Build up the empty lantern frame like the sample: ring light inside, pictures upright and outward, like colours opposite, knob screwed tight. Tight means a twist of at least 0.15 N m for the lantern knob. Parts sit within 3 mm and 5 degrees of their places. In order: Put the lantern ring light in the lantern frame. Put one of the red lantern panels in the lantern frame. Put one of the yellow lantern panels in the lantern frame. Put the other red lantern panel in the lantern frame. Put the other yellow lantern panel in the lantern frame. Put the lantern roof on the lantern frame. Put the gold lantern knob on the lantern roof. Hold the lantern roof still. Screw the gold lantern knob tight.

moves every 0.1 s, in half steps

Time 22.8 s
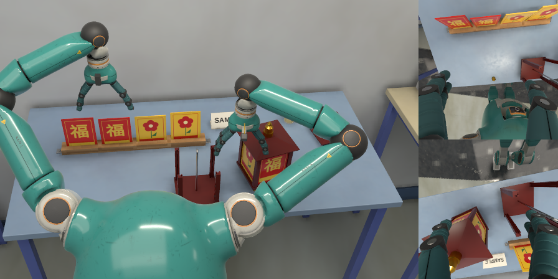C543 R537753512500600499400500500126t500425646i512574647m488574647e601708476 L434726529500600500600500499126t500575645i512426647m488426647e377693490

hold
B501498501
B503493504
B505487507
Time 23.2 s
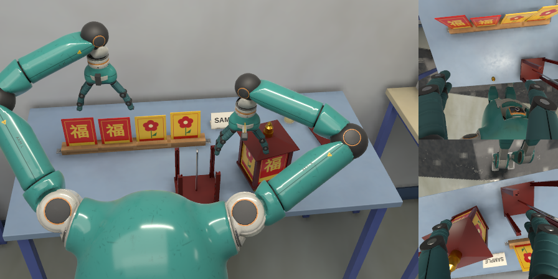C543 R538753513500600499400500499126t500425646i512574647m488574647e602708477 L435726530500600500600500500126t500575645i512426647m488426647e377693490

B508481510
B510475513
B512470516
B513467518
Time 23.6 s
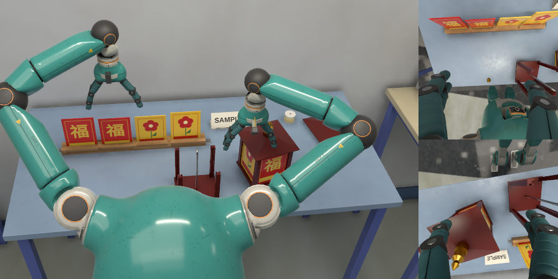C543 R545753520500600499400500495126t500425646i512574647m488574647e610708486 L442726532500600500600500504126t500575645i512426647m488426647e385693490

B514466519
B515466519
B515466518
B513468517
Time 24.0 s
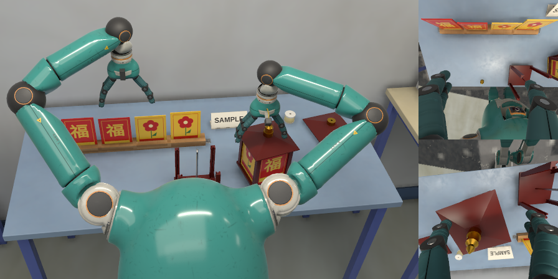C543 R554753530500600499401500489126t500425646i512574647m488574647e621708500 L450726537500600500600500509126t500575645i512426647m488426647e396693491

B511472516
B510477513
B508482510
B505488507
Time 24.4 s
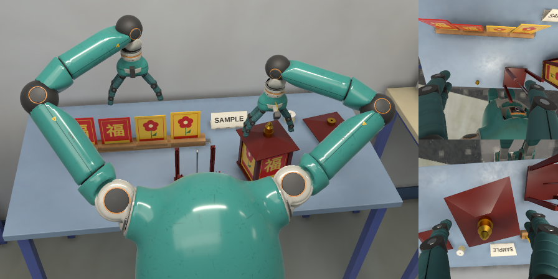C543 R560754537500600499401500486126t500425646i512574647m488574647e628708510 L456726540500600500599500513126t500575645i512426647m488426647e404693493

B502494503
hold
hold
hold
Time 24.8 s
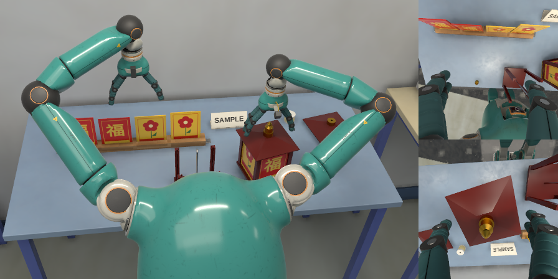C543 R560753537500600499401500485126t500425646i512574647m488574647e629708511 L456726540500600500599500513126t500575645i512426647m488426647e405693493

hold
hold
hold
hold
R500490503t500506500i500494500m500494500 L493504503500494500500t500493500i500507500m500507500
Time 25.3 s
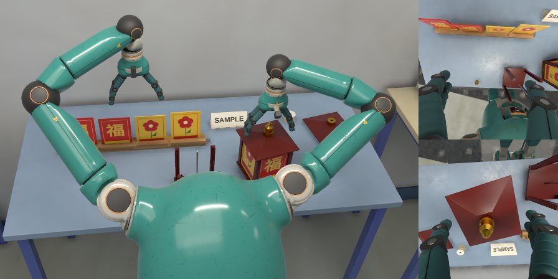C543 R560753537500600499401500485126t500425646i512574647m488574647e629708511 L456726540500600500599500513126t500575645i512426647m488426647e405693493

R502482509500504500500t500512500i500488500m500488500 L481510508500486500500t500488500i500512500m500512500
R506490523504510499500t500511500i500489500m500489500 L464520516500476500500t500489500i500512500m500512500
R510504541508516501500t500509499i500490499m500490499 L449530523500464500500t500491500i500511500m500511500
R514518566511526501500t500507500i500489500m500489500 L430540531500448500500t500493500i500511500m500511500
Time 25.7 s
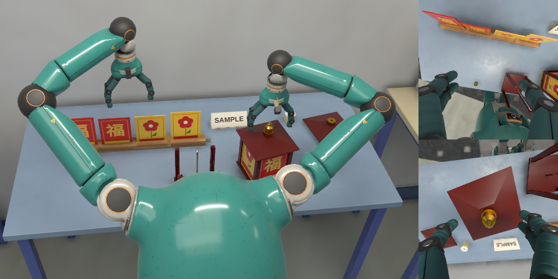C543 R561752542500600502400500492106t500437646i512561647m488561647e629708511 L449730543500600500595500531106t500563646i512440647m488440647e401696491

R521524586514536499500t500506500i500489500m500489500 L415548538500438500500t500494500i500511500m500511500
R525534598516542497500t500506500i500488500m500488500 L407554541500434500500t500494500i500511500m500511500
R530544601519544498500t500506500i500489500m500489500e493508516 L403556542500432500500t500494500i500511500m500511500e474526487
R533552602519544495500t500507500i500489500m500489500 L403554542501430502500t500493500i500510500m500510500e478522489
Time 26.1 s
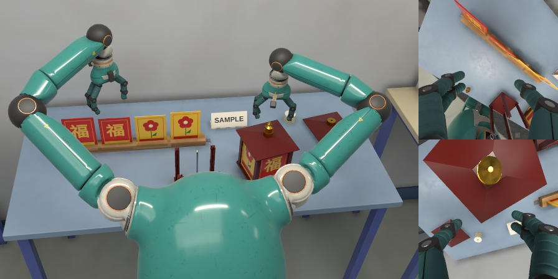C543 R566759562503599513402500521085t500445646i512547647m488547647e627711515 L430742551501600499570500572085t500555646i512453647m488453647e395702489

R535556598521544494500t500508500i500495500m500495500 L405552541501430502500t500492500i500504500m500504500e482522494
R535560595519544492500t500509500i500495500m500495500 L405556541501432502500t500491500i500504500m500504500e487522500
R537564594518546491500t500509500 L406556542501432502500t500491500
R538566592517548489500t500499500 L412554540501436502500t500497499i500506499m500506499
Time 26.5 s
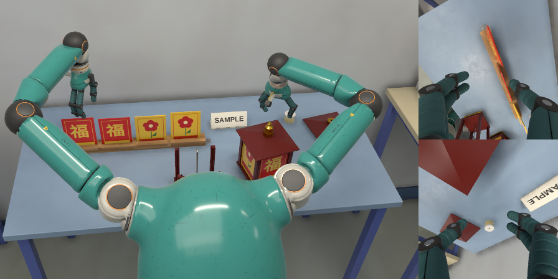C543 R574772583515596522415501552069t500455646i512540647m488540647e623714522 L409754560500600499525501597070t500545646i512459647m488459647e392707489

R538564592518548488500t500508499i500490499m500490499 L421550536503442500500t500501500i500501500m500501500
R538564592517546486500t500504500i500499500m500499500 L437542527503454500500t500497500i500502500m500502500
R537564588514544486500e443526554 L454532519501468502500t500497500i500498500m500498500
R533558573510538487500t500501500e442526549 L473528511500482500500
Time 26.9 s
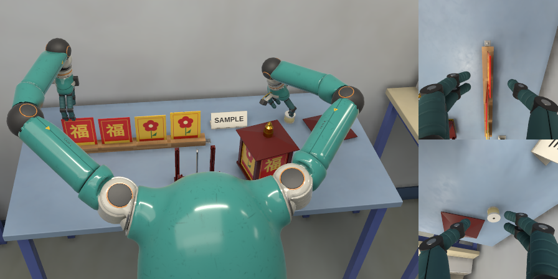C543 R583785603532592524437501578060t500460646i512537647m488537647e612719533 L395763566500600500490500599065t500542646i512461647m488461647e391711492

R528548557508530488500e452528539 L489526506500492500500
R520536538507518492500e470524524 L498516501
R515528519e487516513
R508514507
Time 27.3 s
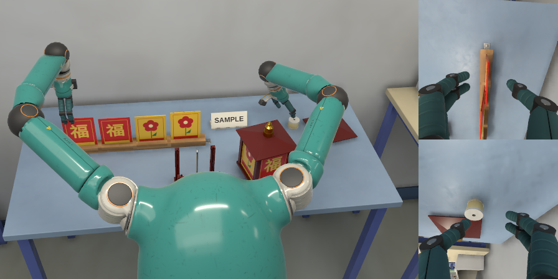C543 R588794611541589522450501586061t500460646i512538647m488538647e605724538 L393766566500600500486500599065t500542646i512460646m488460646e391712492

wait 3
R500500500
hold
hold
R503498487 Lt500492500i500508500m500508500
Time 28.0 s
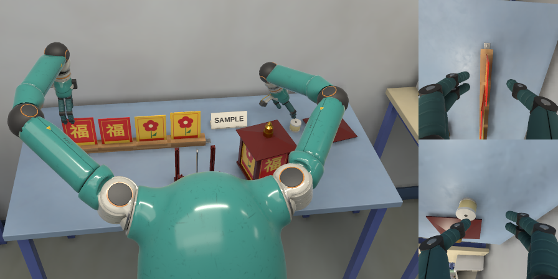C543 R588794612541588523449501586061t500460646i512538647m488538647e605724538 L393766566500600500486500599065t500542646i512459646m488459646e391712492

R507494474 Lt500488500i500512500m500512500
R512492454 Lt500488500i500512500m500512500
R515496445 Lt500496500i500503500m500503500
R515504455 Lt500488497i500509498m500509498
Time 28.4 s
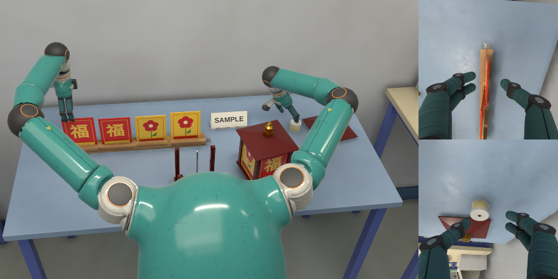C543 R590793603541588523449501586061t500460646i512538647m488538647e613722534 L393766566500600500486500599043t500530646i512470647m488470647e391712492

R510510474 Lt500497499i500502499m500502499
R505508491 Lt500489497i500509498m500509498
R502502499500500500500 Lt500503501i500500501m500500501
R500500500
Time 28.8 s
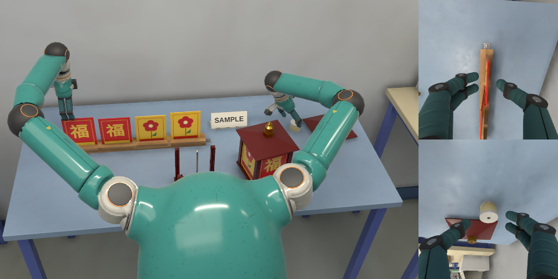C543 R592795600541588523449501586061t500460646i512538647m488538647e615722532 L393766566500600500486500599029t500522644i512476645m488476645e391712492

hold
hold
R504510502t500505500i500495500m500495500 Lt500496500i500504500m500504500
R509522505
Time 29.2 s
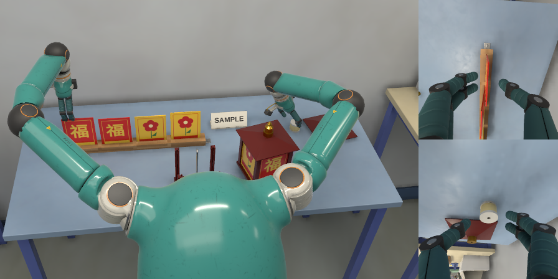C543 R592795600540588523449501586060t500461646i512538647m488538647e616722532 L393766566500600500486500599035t500527645i512475646m488475646e391712492

R516534507t500505500i500495500m500495500 Li500505500m500505500
R519538511t500505500i500495500m500495500e498510504 Lt500500501i500501500m500501500
R518534509t500505500i500495500m500495500 Lt500494499i500505499m500505499
R511526507t500505500i500495500m500495500 Lt500498500i500501500m500501500
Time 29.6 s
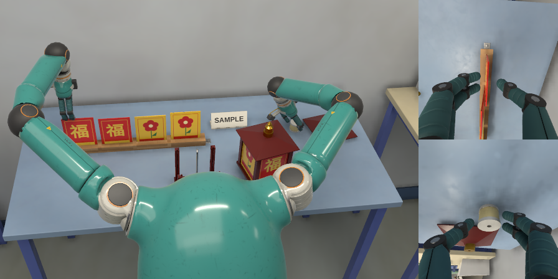C543 R595803601541589523449501586048t500467646i512532647m488532647e615725533 L394766566500600500486500599027t500523645i512479646m488479646e391713492

R505516503t500505500i500494500m500494500 Lt500494498i500505499m500505499
Rt500505500i500494500m500494500 Lt500501501i500499501m500499501
Rt500505500i500494500m500494500 Li500499501m500499501
Rt500505500i500494500m500494500 Lt500502501
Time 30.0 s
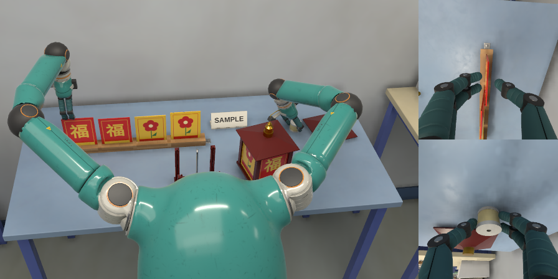C543 R596805602540589523449501586035t500473646i512525647m488525647e615726533 L393766566500600500486500599023t500520645i512481647m488481647e391713492

Rt500505500i500494500m500494500
Rt500501499i500499499m500498499
Rt500511496i500492497m500492497
R502498499t500521492i500485495m500484495
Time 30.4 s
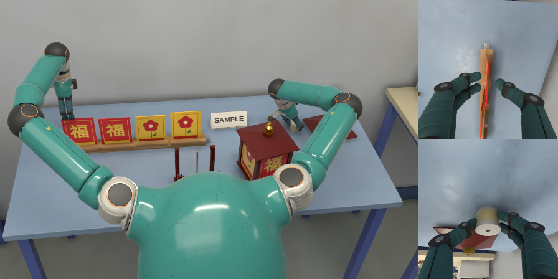C543 R596805602540589523449501586032t500474645i512523647m488523647e615726533 L393766566500600500486500599024t500521645i512480647m488480647e391713492

R502484499t500528488i500480493m500479492
R496466498m500479492
R478446489500504500500t500526489m500478492
R458428477500506500500
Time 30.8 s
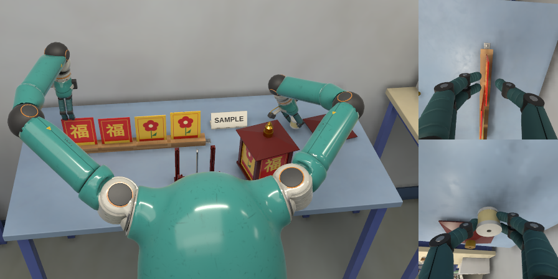C543 R595798601541588523450501587029t500476645i512522646m488523647e616723532 L394766566500600500486500599024t500521645i512480647m488480647e391713492

R437418463500508500500
R423416452500510500500e474454500
R413420447500510500500
R412422445500512500500
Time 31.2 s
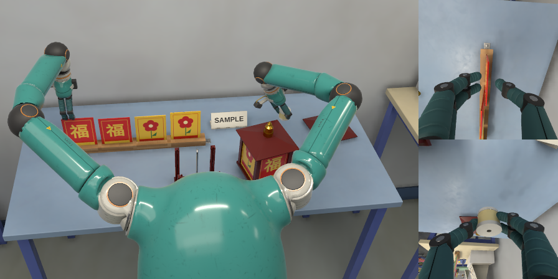C543 R579780591542588521456500590029t500476645i512522646m488523647e611715532 L393766566500600500486500599024t500521645i512480647m488480647e391712492

R411426441498512501500
R411430438497512500500
R410436433499510498500e447458507
R411440428500510500500e443454502
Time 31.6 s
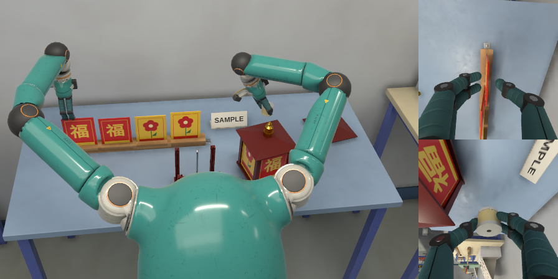C543 R560765578544588517463500593029t500476645i512522646m488523647e601707533 L393766566500600500486500599024t500521645i512480647m488480647e391712492

R413444421498512501500
R415450417498512501500
R415456414500510500500
R417460410499510498500
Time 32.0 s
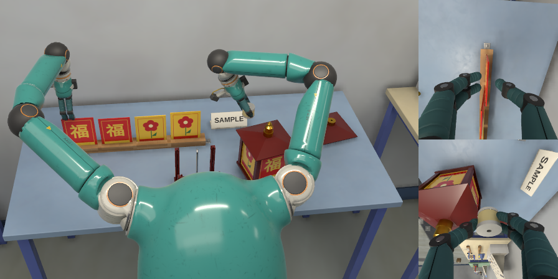C543 R542754560545588514471500596029t500476645i512522646m488523647e589698533 L393766566500600500486500599024t500521645i512480647m488480647e391712492

R419462409497512500500e429460488
R418464407498512501500e427458482
R418468407498512501500e424462479
R416472406498512501500
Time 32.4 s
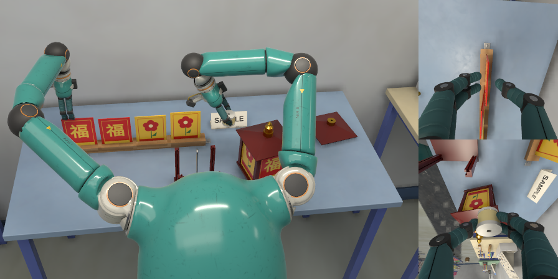C543 R525746540546588510479500598029t500476645i512522646m488523647e573690530 L393766566500600500486500599024t500521645i512480647m488480647e391712492

R416482406498512501500
R418492407500510500500
R429500418500508500500
R445506434498508501500
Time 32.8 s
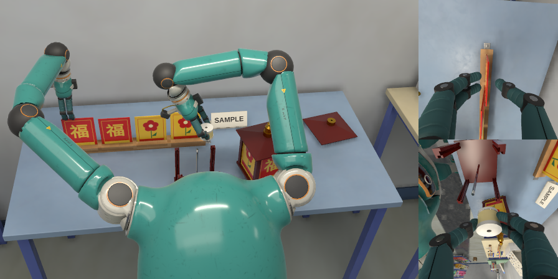C543 R508744520547588506487500599029t500476645i512522646m488523647e555685524 L393766566500600500486500599024t500521645i512480647m488480647e391712492

R466516461
R483524483
hold
R500506500
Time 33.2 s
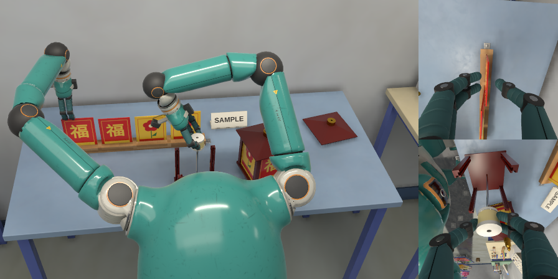C543 R503747514547588505489501599029t500476645i512522646m488523647e549686523 L393766566500600500486500599024t500521645i512480647m488480647e391712492

hold
R500500500
hold
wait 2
R500504500501500504500 L500508500t500495500i500506500m500506500
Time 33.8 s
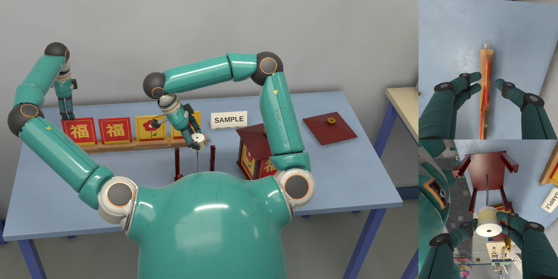C543 R503747514547588505489501599029t500476645i512522646m488523647e549686523 L393766566500600500486500599024t500521645i512480647m488480647e391712492

R500510500503500507500e512494498 L500518500
R500514500502500506500e509496498 L499530498t500495500i500506500
R500516500501500504500 L499536498t500495500i500506500m500506500
R500518500 L499534498t500495500i500506500m500506500
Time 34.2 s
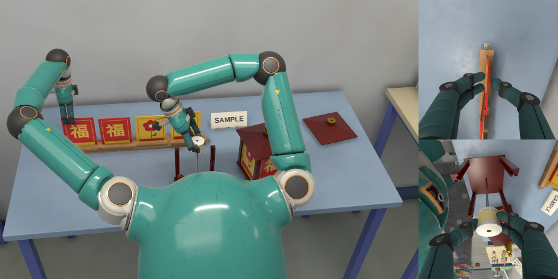C543 R503751514543590506489499599029t500476645i512522646m488523647e551686523 L393773566500600500486500599010t500514645i512487647m488487647e390714492

R500518500 L500524500t500495500i500506500m500506500
R499526498 L500512500t500495500i500506499m500506499
R500536500 Lt500495500i500506499m500506499
R500558500 Lt500497500
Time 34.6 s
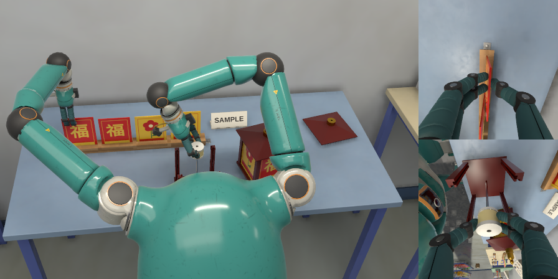C543 R503757514543590506489499599029t500476645i512521646m488523647e550688525 L393775566500600500486500599000t500510646i512493647m488493647e390715492

R500580500 Lt500491496i500507497m500507497
R500596500 L500502500t500482490i500514493m500513493
R500602500e478558536 Lt500475484i500519489m500519489
R500604500e476566537 L500500500m500518490
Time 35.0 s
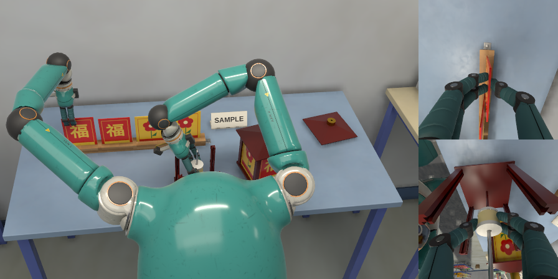C543 R504778514543590506489499599029t500477645i512521646m488523647e546697531 L393775566500600500486500599000t500508645i512494646m488494646e390715492

R500600500 Lt500476485i500519490m500519490
R500586500 Lt500476486
R500568500 L500500500500498500500
R500546500
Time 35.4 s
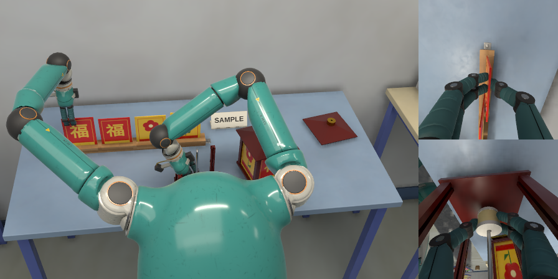C543 R504795514543590505489499599029t500477645i512521646m488523647e541708536 L393775566500600500486500599000t500508645i512494646m488494646e390715492

R500526500
R498512501
hold
R500500500t500525490m500477491
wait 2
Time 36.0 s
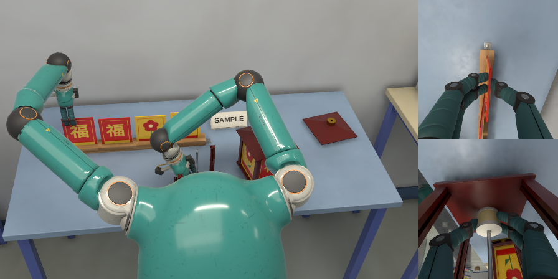C543 R504797514543590506489499599030t500476645i512522646m488523647e540710536 L393775566500600500486500599000t500508645i512494646m488494646e390715492

Rt500513496i500490497m500488496
R500498500t500501500i500499500m500500501
Rt500499500i500501500m500501500
R500494500t500498500i500503500m500503500
R500482500t500497500i500504500m500503500
R500464500t500494500i500507500m500506500 L500496500
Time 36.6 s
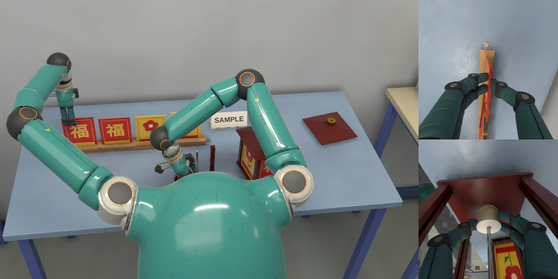C543 R504795514543590505489499599037t500473645i512525646m488527647e541709536 L393775566500600500486500599000t500508645i512494646m488494646e390715492

R500434500t500494500e517460486 L500486500
R500406500t500496500e524446478 L500472500
R500390500t500499500i500502500e527444476 L497456497500502500500
R500390500e527448476 L495448494500506500500
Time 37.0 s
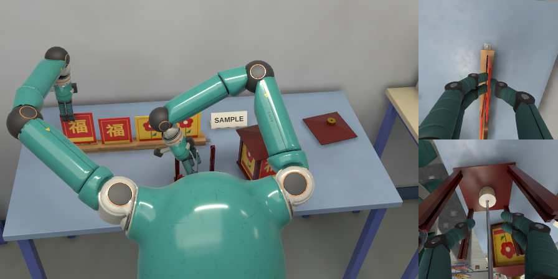C543 R503774514542590506489499599046t500468645i512530647m488531647e546699532 L393768566500600500487500599000t500508645i512494646m488494646e390714492

R494406499500500503500 L496454483500514500500
R486428501499500506500 L506468469498522501500
R469450512498500510500 L534470460497532500500
R456468528497498515500 L566464457499538498500
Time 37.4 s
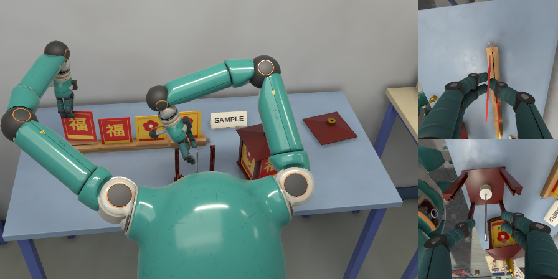C543 R498760516537593505489499599046t500468645i512530647m488531647e549693529 L398760559500600499506501600000t500508645i512494646m488494646e389711487

R459486561498498520500 L590462453497542500500e498478476
R470500593498498520500 L602462451497546500500
R479508617498498520500 L608462452497548500500
R482510627498498520500e523536528 L608462452497546500500
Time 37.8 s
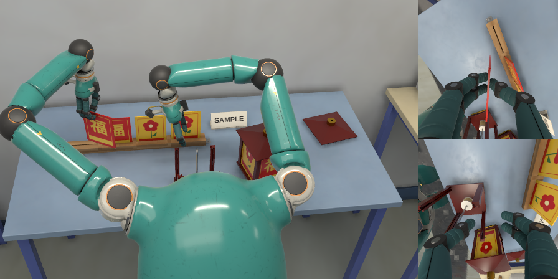C543 R491760536522597503487500599046t500468645i512530647m488531647e552698534 L419752549499600498539502592000t500508645i512494646m488494646e389707483

R484510631498498520500e517534525 L609462451497546500500
R484512631498498520500e510538522 L609462451497546500500
R484512631498498520500e496542521 L608460452497546500500
R485514625498498520500e487544518 L608462452497546500500
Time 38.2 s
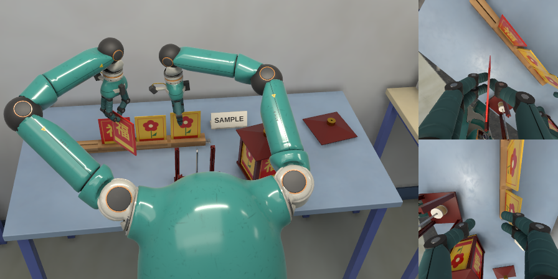C543 R487763564508600500486501599046t500468645i512530647m488531647e553707539 L442744538497600498568503573000t500508645i512494646m488494646e394701486

R486512604498498517500e480538513 L608462452497546500500e538474531
R490514580500500513500e478530508 L608464452497546500500e544474536
R492520548502500509500 L606464450497546500500e555466533
R496524521 L606462450498546501500
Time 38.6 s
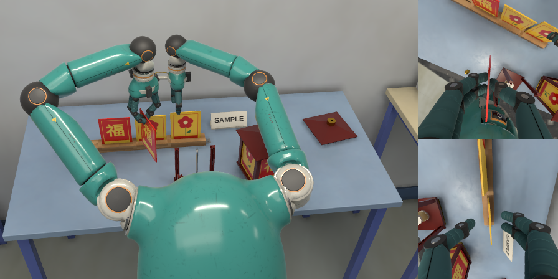C543 R485766579500600499486501599046t500468645i512530647m488531647e549714541 L466736528496600498589505546000t500508645i512494646m488494646e404694493

R498516504 L605466452498544501500e566472537
L599472457497542500500e565482543
L579482464499534498500
L560492472499526498500
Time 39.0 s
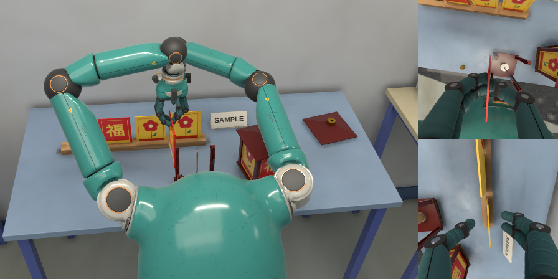C543 R485768579500600500486500599046t500468645i512530647m488531647e549715541 L485731520494600499598506519000t500508645i512494646m488494646e417689500

R500502500 L535508482499516498500
L515518493
L504514499500502500500
hold
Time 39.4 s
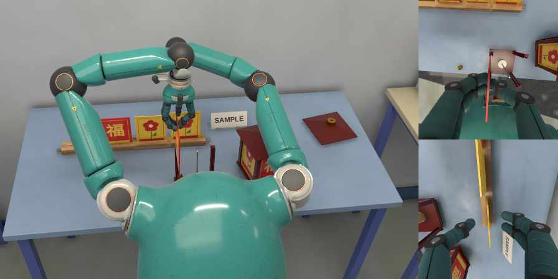C543 R485768579500600500486500599046t500468645i512530647m488531647e550715542 L488733518494600499599506514000t500508645i512494646m488494646e421689502

L500500500
hold
hold
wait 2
R500508500t500505500i500495500m500494499 L500504500500500497500
